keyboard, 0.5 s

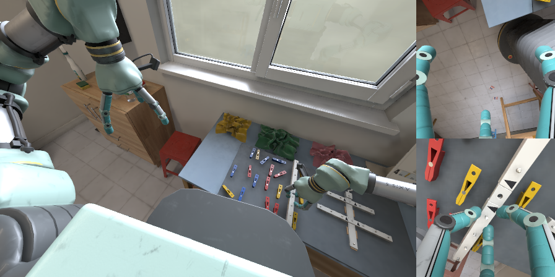R 366 622 192, -6 100 3, 88 7 -47, 26, tips 0 -16 149, 19 14 147, -18 15 148. L -199 260 308, 0 100 0, 96 0 -28, 142, tips 0 82 147, 71 -41 147, -71 -41 147. Base. Camera 679, 0 76 65, 100 0 0

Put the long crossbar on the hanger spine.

R> d44 r15 s40 k1 e26 l1 x15
